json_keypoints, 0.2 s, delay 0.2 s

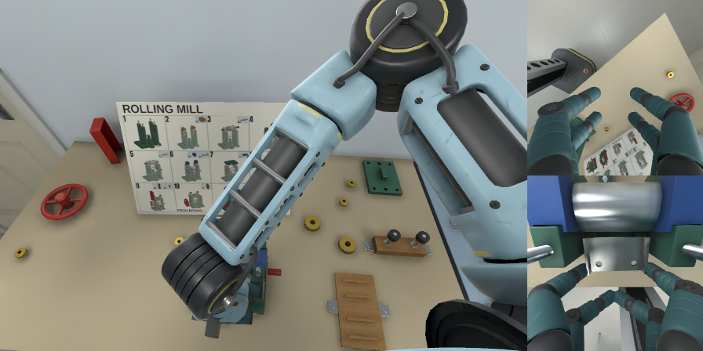R 244 14 977, 5 -2 -100, -34 -94 0, 63, tips 18 -37 130, 19 42 131, -19 4 124, -19 -6 125. L 333 400 1130, 0 0 -100, 87 50 0, 35, tips 18 26 131, 19 -25 131, -19 -26 131, -19 26 131. Base. Camera 126 -19 1485, 60 -17 -78, -28 -96 0
{"right": {"points": [238.2, 15.8, 1096.8, 258.6, 52.7, 977.1, 230.2, -24.9, 976.9], "thumb": [18.2, -37.2, 130.2], "index": [18.6, 41.6, 131.1], "middle": [-18.6, 4.3, 124.3], "ring": [-18.6, -5.7, 124.8]}, "left": {"points": [333.7, 399.6, 1250.0, 357.0, 413.4, 1130.0, 309.3, 386.0, 1130.1], "thumb": [18.5, 25.8, 130.9], "index": [18.6, -25.4, 130.9], "middle": [-18.6, -25.6, 131.2], "ring": [-18.6, 25.6, 131.1]}, "base": [0.0, 0.0, 0.000]}

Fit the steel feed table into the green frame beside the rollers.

{"right": {"points": [242.3, 18.8, 1087.7, 260.1, 45.9, 967.3, 236.2, -17.8, 968.6], "thumb": [18.4, -1.7, 119.7], "index": [18.6, -12.4, 109.1], "middle": [-18.6, -17.1, 109.8], "ring": [-18.6, 15.4, 110.8]}, "left": {"points": [333.7, 399.3, 1250.1, 357.3, 413.4, 1130.0, 309.1, 385.8, 1130.1], "thumb": [19.1, 26.5, 130.9], "index": [18.6, -25.7, 130.6], "middle": [-18.6, -26.5, 131.1], "ring": [-18.6, 26.7, 130.9]}, "base": [-0.2, -0.1, 0.000]}
